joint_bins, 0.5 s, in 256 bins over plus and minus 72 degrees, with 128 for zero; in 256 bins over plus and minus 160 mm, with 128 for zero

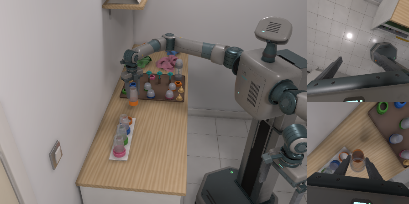R joints 89 58 -87 90 -90 93 -73, 629 -431 160, -1 0 -100, -97 -26 1, 58. L joints 10 104 1 115 107 -94 24, 406 547 291, 0 0 -100, 0 -100 0, 128. Torso joints 742. Base. Camera 1032 979 1111, -29 -77 -57, -94 35 1

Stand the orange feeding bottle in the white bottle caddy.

124 111 127 112 125 124 129 106 129 128 128 128 128 128 128 255 128 128 128 128
